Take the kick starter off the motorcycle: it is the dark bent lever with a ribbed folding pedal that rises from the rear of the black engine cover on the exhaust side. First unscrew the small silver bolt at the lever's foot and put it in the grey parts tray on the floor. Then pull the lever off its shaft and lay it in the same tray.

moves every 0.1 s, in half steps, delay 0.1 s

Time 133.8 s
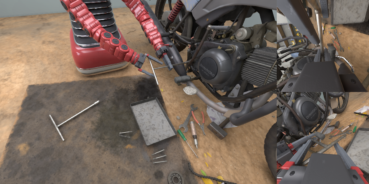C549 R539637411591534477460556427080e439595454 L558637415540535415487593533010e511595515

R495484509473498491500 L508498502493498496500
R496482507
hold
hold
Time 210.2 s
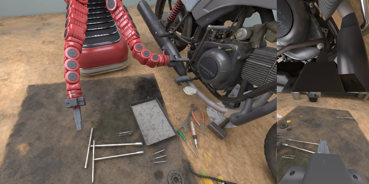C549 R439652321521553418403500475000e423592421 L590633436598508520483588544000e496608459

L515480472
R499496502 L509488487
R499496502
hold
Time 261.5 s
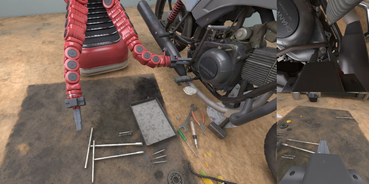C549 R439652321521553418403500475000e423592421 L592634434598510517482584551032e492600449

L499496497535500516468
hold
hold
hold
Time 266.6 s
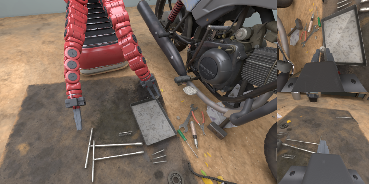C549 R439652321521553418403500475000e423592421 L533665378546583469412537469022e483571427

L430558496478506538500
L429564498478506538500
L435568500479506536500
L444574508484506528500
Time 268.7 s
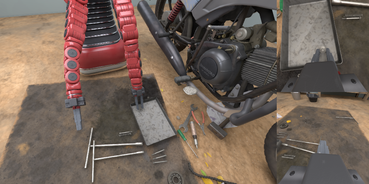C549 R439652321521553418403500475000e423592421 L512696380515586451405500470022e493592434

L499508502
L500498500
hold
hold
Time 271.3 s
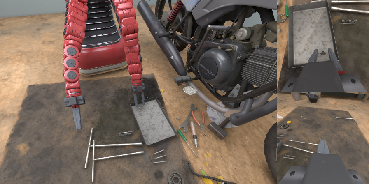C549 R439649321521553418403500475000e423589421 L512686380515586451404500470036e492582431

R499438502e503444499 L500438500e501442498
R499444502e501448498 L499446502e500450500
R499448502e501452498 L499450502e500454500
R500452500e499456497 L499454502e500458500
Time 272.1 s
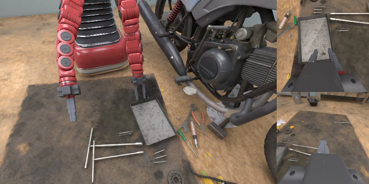C549 R439630320521553418403500475000e423571421 L512668380515586451405500470036e492564430

hold
hold
hold
hold
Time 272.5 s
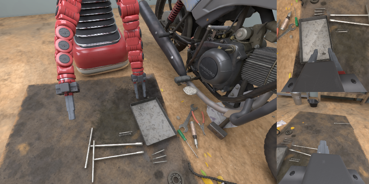C549 R439627321521553418403500475000e423567421 L512665380515586451405500470036e492560431

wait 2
L500496500
hold
Le512498499
hold
Le519500498
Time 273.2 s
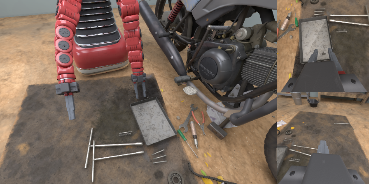C549 R439627321521553418403500475000e423567421 L512665380515586451405500470036e493560431

hold
Le521500502
L503494499500502500496
L515486488498504495500
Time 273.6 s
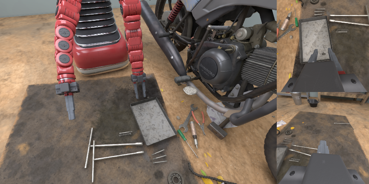C549 R439627321521553418403500476000e423567421 L512665380516586451405500470036e495559430

L532474469496508487500
L552460446494512477500
L571446431493516470500
L582434423493518465500
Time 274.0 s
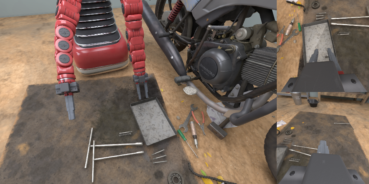C549 R439627321521553418403500475000e423567421 L517662375519584449404506474032e496559430

L586428429494518463500
L586422434495518461500
L584420442497516462500e494524515
L576420452498514465500
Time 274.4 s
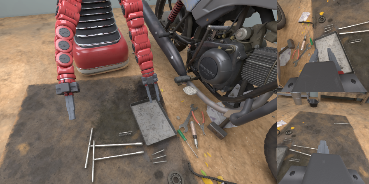C549 R439627321521553418403500475000e423567421 L532649361530576443405527485032e496559429

L572422460499512468500
L570422468501514467500
L577412477503514463500
L583406486507514461500
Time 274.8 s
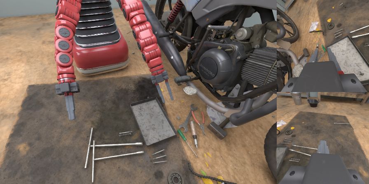C549 R439627321521553418403500475000e423567421 L546636353540569439411546494032e498562432

L584400494508516459500
L584400507512516459500
L576406519516516461500
L570412529517516462500
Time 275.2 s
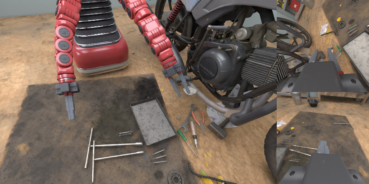C549 R439627321521553418403500475000e423567421 L561619351550561439425566506032e503560434

L566422538518516464500
L559428546520518465500
L551438553524518467500
L543444556525518468500
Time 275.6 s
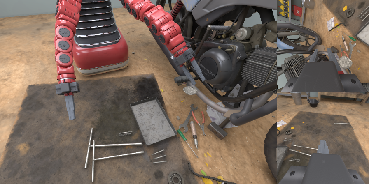C549 R439627321521553418403500475000e423567421 L573604358557556440444580522032e509563442

L538452558527518469500
L532460561528518472500
L527462561528518472500
L521472565529518474500
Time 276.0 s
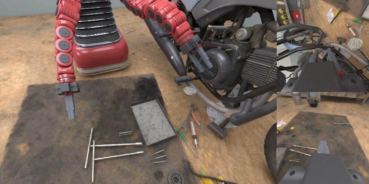C549 R439627321521553418403500475000e423567421 L580595368561555442464584541032e514564450

L519476564531518475500
L511478562532520476500
L508486563532520476500
L504488563532520478500
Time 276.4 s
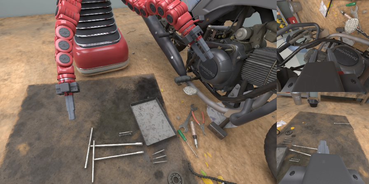C549 R439627321521553418403500475000e423567421 L583590380563555446484578560032e518565460

L503492560533518479500
L500494561535518480500
L497498559534520482500
L493498557534520482500
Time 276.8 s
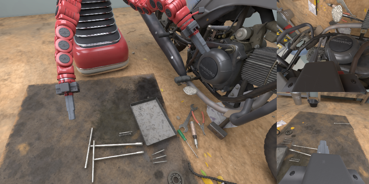C549 R439627321521553418403500475000e423567421 L584589391565558450502564577032e521565469

L492506559533520483500
L491508558535520484500
L489508557535520484500
L489510557537520485500
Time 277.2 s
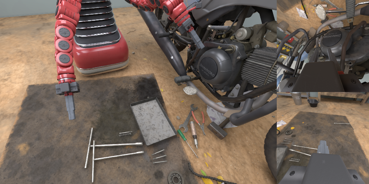C549 R439627321521553418403500475000e423567421 L582590401565560454520545587032e524564478

L485512555535520484500
L483514554536520487500e501498532
L484516557536518487500e497506528
L484514553535518489500e498502526
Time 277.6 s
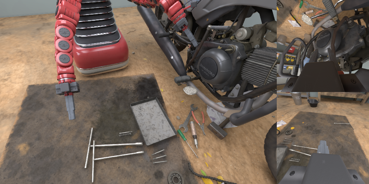C549 R439627321521553418403500475000e423567421 L579592412566564460535521591032e524562486

L485516551535518489500e497504523
L494522542530516490500e496512516
L505526525523512494500e495516504
L515526510513506497500
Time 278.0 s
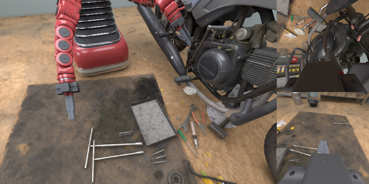C549 R439627321521553418403500475000e423567421 L576596421566567466547498588032e524564491

L516520499
L511510497
L507504499500500500500
hold
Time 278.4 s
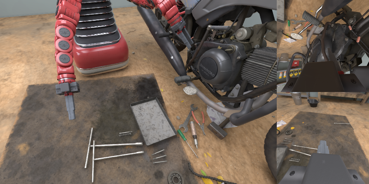C549 R439627321521553418403500475000e423567421 L579600421566568468549493587032e524565490

hold
hold
L505504498
L512510495
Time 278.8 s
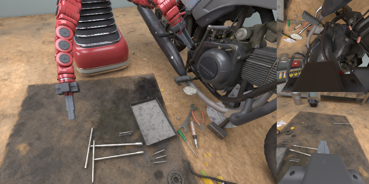C549 R439627321521553418403500475000e423567421 L579601422566568468549493587032e524566490

L522522489
L529528483
L536534482
L538534483
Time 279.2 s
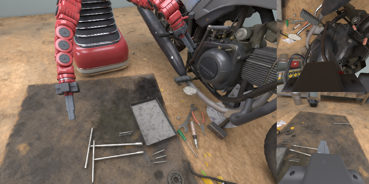C549 R439627321521553418403500475000e423567421 L584606419566569468549493587032e524567487

L532532485
L524526488
L517518493
L510510494
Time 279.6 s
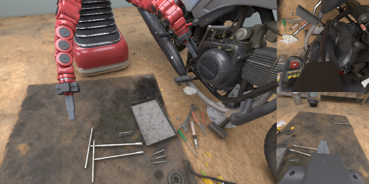C549 R439627321521553418403500475000e423567421 L589611416566568468549493587032e524569484

hold
hold
L500496500
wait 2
L500496500500500500468
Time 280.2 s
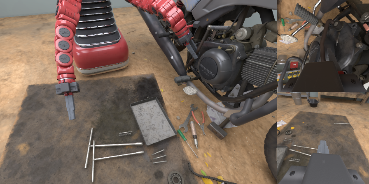C549 R439627321521553418403500475000e423567421 L590613416566568468549493587032e524570483

hold
hold
hold
hold
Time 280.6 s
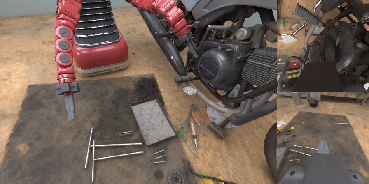C549 R439627321521553418403500475000e423567421 L590612416565568468549494587015e524570483

hold
L496498500
L492498498
L486498497
L480498494
L479498494
R499498502
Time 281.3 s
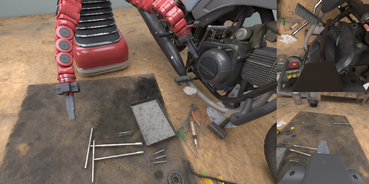C549 R439627321521553418403500475000e423567421 L590612416566568468549494587015e524570483

hold
R497498501 L477498493
hold
hold
L471498490
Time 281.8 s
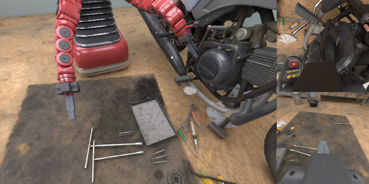C549 R439627321521553418403500476000e423567421 L590612416566568468548493587015e524570482

R502498501 L467498490
L465498489
hold
hold
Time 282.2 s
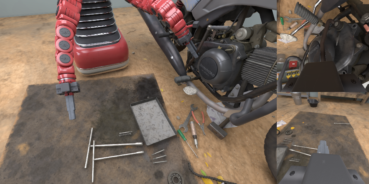C549 R439627321521553418403500475000e423567421 L590612416567567469547493588015e523570482

L497496501500500500500
hold
hold
L495496497
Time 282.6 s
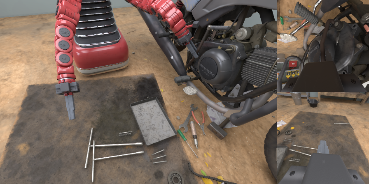C549 R438627321521553418403500476000e422567421 L590612416567567469547493588015e523570482

R502496501 L496496498
R502498501 L495496497
L490496497504504500500
L488496496504506500500
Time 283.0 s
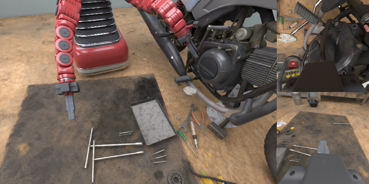C549 R439627321521553418403500475000e423567421 L590612416567567469547494588015e523570482

L488496496
R497496501 L487496495
hold
hold
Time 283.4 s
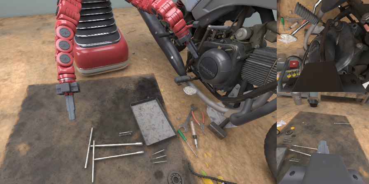C549 R439627321521553418403500475000e423567421 L590612416567567468548493587015e524570483

L488496496
L483496494
L470496489
R499498502 L460496486
L458496485
R499498502
R496498500 L499494497500502500500
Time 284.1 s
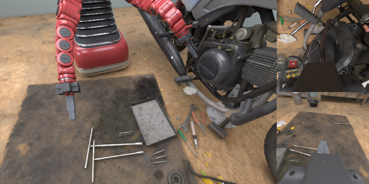C549 R439627321521553418403500475000e423567421 L590612416568567469547493588015e523570483

R496498500
hold
R504498502
L498494495
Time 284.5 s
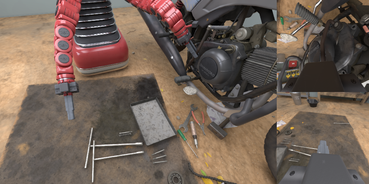C549 R438627320521553418403500476000e422567421 L590612416568567469547493588015e523570483

hold
R502498501 L492496494504506500500
L490496493504508500500
L490496493
